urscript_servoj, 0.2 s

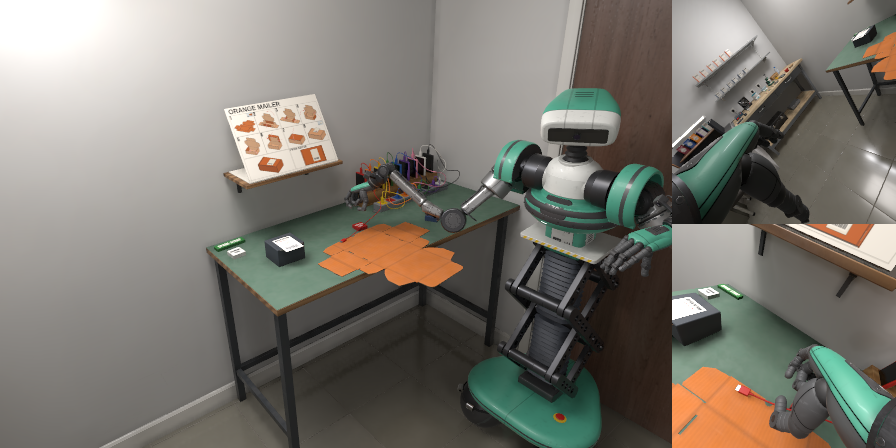R joints 43 17 56 92 -17 -83 14, 419 -688 976, 29 4 -96, 23 -97 3, 16, tips 17 25 106, 17 69 108, 7 43 74, -10 41 66, -21 39 60. L joints 7 47 44 132 85 -96 -6, 370 341 1129, 24 -13 -96, -84 46 -27, 96, tips 15 12 123, 21 -106 124, 4 -106 125, -13 -107 122, -28 -104 102. Torso joints 274. Base. Camera 1556 757 1763, -53 -74 -42, -80 60 -4
servoj([0.7587, 0.3053, 0.9724, 1.6020, -0.3041, -1.4569, 0.2397]) # right
rq_move(214) # right
set_thumb([0.017, 0.025, 0.106]) # right
set_index([0.017, 0.069, 0.108]) # right
set_middle([0.007, 0.043, 0.074]) # right
set_ring([-0.010, 0.041, 0.066]) # right
set_little([-0.021, 0.039, 0.060]) # right
servoj([0.1274, 0.8278, 0.7762, 2.3071, 1.4800, -1.6841, -0.1130]) # left
rq_move(0) # left
set_thumb([0.015, 0.012, 0.123]) # left
set_index([0.021, -0.106, 0.124]) # left
set_middle([0.004, -0.106, 0.125]) # left
set_ring([-0.013, -0.107, 0.122]) # left
set_little([-0.028, -0.104, 0.102]) # left
set_torso([0.274])
set_base([0.000, 0.000, 0.0000])

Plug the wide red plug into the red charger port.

servoj([0.7582, 0.2689, 1.0414, 1.5332, -0.2310, -1.3511, 0.2729]) # right
rq_move(213) # right
set_little([-0.021, 0.039, 0.059]) # right
servoj([0.1278, 0.8279, 0.7768, 2.3082, 1.4807, -1.6848, -0.1121]) # left
set_base([0.000, 0.000, 0.0001])
